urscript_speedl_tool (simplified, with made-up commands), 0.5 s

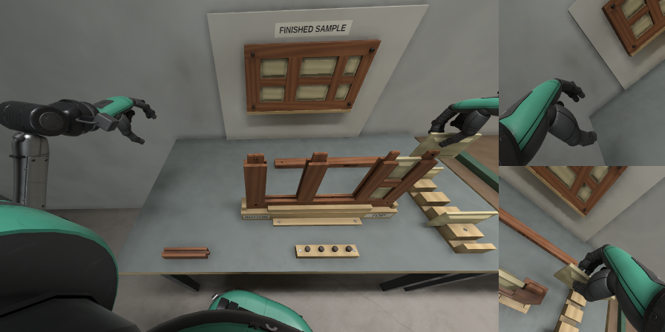R 498 283 352, 0 100 0, -1 0 100, 12, tips 17 36 124, 22 63 125, 4 62 123, -10 40 66, -22 39 60. L -313 264 417, 7 90 42, -16 43 -89, 69, tips 15 -5 124, 24 -89 125, 6 -89 125, -10 -40 66, -22 -39 60. Base. Head 18 41. Camera 1325, -2 72 69, 100 3 0

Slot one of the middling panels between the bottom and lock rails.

right: speedl(in_tool([0.206, 0.012, -0.116, 0.00, -0.01, -0.01]), a=5)
right: rq_move(255)
right: set_thumb([0.000, 0.000, 0.000])
right: set_index([0.000, 0.000, 0.000])
right: set_middle([0.000, 0.000, 0.000])
right: set_ring([0.000, 0.000, 0.000])
right: set_little([0.000, 0.000, 0.000])
left: speedl(in_tool([0.000, 0.000, 0.001, 0.00, 0.00, 0.00]), a=5)
left: rq_move(70)
left: set_thumb([0.000, 0.000, 0.000])
left: set_index([0.000, 0.000, 0.000])
left: set_middle([0.000, 0.000, 0.000])
left: set_ring([0.000, 0.000, 0.000])
left: set_little([0.000, 0.000, 0.000])
set_base([0.000, 0.000, 0.000])
set_head([0.00, 0.00])
